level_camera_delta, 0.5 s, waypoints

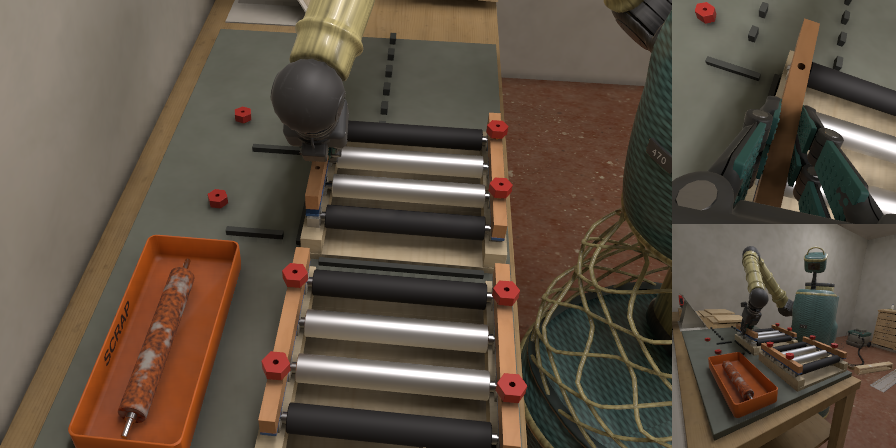R -21 694 905, 6 78 62, 100 0 -9, 18. Base. Camera 814, 0 69 73, 100 0 0

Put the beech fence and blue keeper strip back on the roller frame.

R501505499501500499483 B500500500
